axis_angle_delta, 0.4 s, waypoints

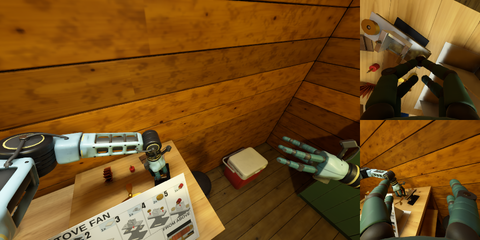R 439 -328 369, 60 80 -7, 73 -58 -37, 112, tips 19 -66 131, 19 66 131, -19 66 131, -19 -66 131. L 450 134 137, 0 0 -100, -65 -76 0, 7, tips 19 11 131, 19 -12 132, -19 -11 131, -19 11 131. Base. Camera 139 5 713, 78 5 -62, 7 -100 0

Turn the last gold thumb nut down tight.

right position: -0.1 0.0 0.0; rotation: -0.23 -0.97 -0.09 0.1
left position: -0.4 -1.9 0.3; rotation: 0.00 0.00 1.00 61.3; gripper: 0.7; thumb: 0.0 0.1 0.0; index: 0.0 0.0 -0.1; middle: 0.0 0.0 0.0; ring: 0.0 0.0 0.0
base: 0.0 0.0 0.0
